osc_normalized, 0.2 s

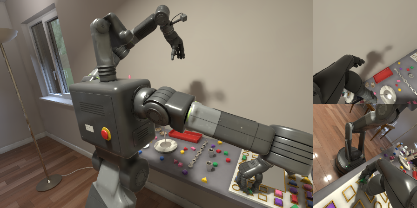R 257 -461 33, -1 0 -100, -46 89 0, 10, tips 14 32 124, 24 55 125, 5 60 124, -10 43 56, -22 41 51. L 419 -65 591, 0 0 -100, -100 0 0, 96, tips 15 12 123, 21 -106 124, 4 -106 125, -13 -107 122, -28 -104 102. Base. Camera -379 -496 608, 76 58 -29, 58 -81 -9

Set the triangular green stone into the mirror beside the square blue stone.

[0.000, 0.000, 0.000, 0.000, 0.000, 0.000, 0.58, 0.003, -0.025, 0.000, 0.006, 0.041, 0.004, -0.001, 0.032, 0.007, 0.000, 0.000, 0.000, -0.002, -0.006, 0.006, 0.000, 0.000, 0.000, 0.000, 0.000, 0.000, -1.00, 0.000, 0.000, 0.000, 0.000, 0.000, 0.000, 0.000, 0.000, 0.000, 0.000, 0.000, 0.000, 0.000, 0.000, 0.000, 0.000, 0.000, 0.000]
